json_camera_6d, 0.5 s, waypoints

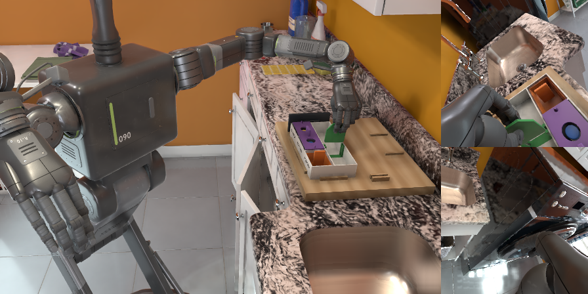R -224 104 600, 0 86 52, 76 33 -56, 96, tips 15 -12 123, 21 106 124, 4 106 125, -13 107 122, -28 104 102. L 349 -56 1278, -2 87 49, -8 -49 87, 1, tips 14 -37 123, 20 -53 125, 4 -53 124, -10 -40 66, -21 -39 59. Base. Camera 1663, 0 -86 -52
{"right": {"position": [-0.224, 0.104, 0.600], "rotation": [0.647, -0.397, 0.651, 0.762, 0.332, -0.555], "gripper": 0.096, "thumb": [0.015, -0.012, 0.123], "index": [0.021, 0.106, 0.124], "middle": [0.004, 0.106, 0.125], "ring": [-0.013, 0.107, 0.122], "little": [-0.028, 0.104, 0.102]}, "left": {"position": [0.349, -0.056, 1.278], "rotation": [-0.997, 0.018, -0.079, -0.078, -0.486, 0.870], "gripper": 0.001, "thumb": [0.014, -0.037, 0.123], "index": [0.020, -0.053, 0.125], "middle": [0.004, -0.053, 0.124], "ring": [-0.010, -0.040, 0.066], "little": [-0.021, -0.039, 0.059]}, "base": [0.000, 0.000, 0.000]}

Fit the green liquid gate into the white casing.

{"right": {"position": [-0.224, 0.103, 0.600], "rotation": [0.647, -0.397, 0.651, 0.763, 0.332, -0.555], "gripper": 0.096, "thumb": [0.015, -0.012, 0.123], "index": [0.021, 0.106, 0.124], "middle": [0.004, 0.106, 0.125], "ring": [-0.013, 0.107, 0.122], "little": [-0.028, 0.104, 0.102]}, "left": {"position": [0.349, -0.052, 1.278], "rotation": [-0.995, 0.049, -0.091, -0.104, -0.410, 0.906], "gripper": 0.001, "thumb": [0.012, -0.042, 0.121], "index": [0.020, -0.050, 0.123], "middle": [0.004, -0.051, 0.124], "ring": [-0.010, -0.040, 0.066], "little": [-0.021, -0.039, 0.060]}, "base": [0.000, 0.000, 0.000]}
